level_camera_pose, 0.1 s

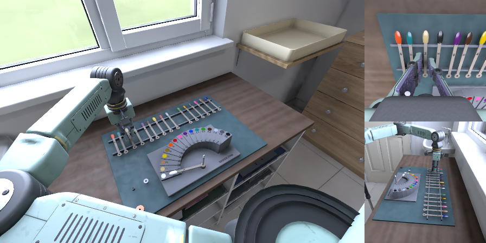R -228 496 440, 0 100 0, 86 0 51, 14. Base. Camera 546, -2 70 71, 100 3 0
R443624360500600500586500551014 B500500500

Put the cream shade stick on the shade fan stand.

hold
